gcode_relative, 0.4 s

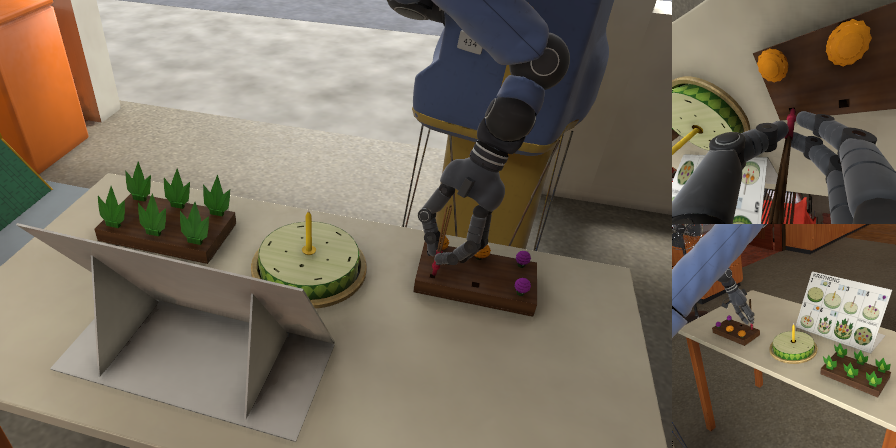R 673 115 893, 32 -21 -92, 9 98 -19, 4, tips 0 -6 175, 15 25 178, -15 16 176. Base. Camera 1451 359 1542, -69 -41 -60, -52 85 2

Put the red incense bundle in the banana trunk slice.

G91 G1 X-0.3 Y-0.3 Z8.2 A0.0 B0.0 C0.0 S0.0
